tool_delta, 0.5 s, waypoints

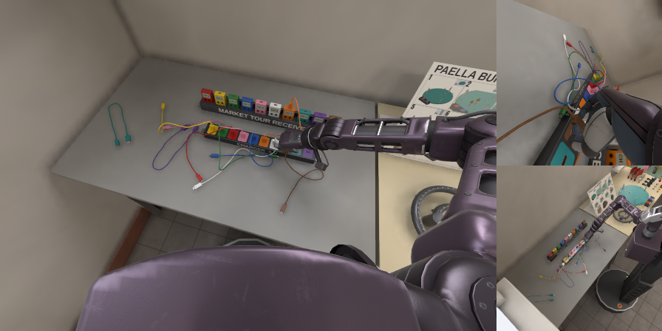R 127 576 354, 4 96 27, -97 -3 24, 6, tips 15 25 90, 15 51 91, 5 36 56, -8 33 51, -17 33 46. Base. Head 0 63. Camera 1432, 0 89 45, 100 0 0

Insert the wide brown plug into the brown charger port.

R494500479500500500494t501506497i501493497m500501497r500501498l500501498 B500500500 E501500
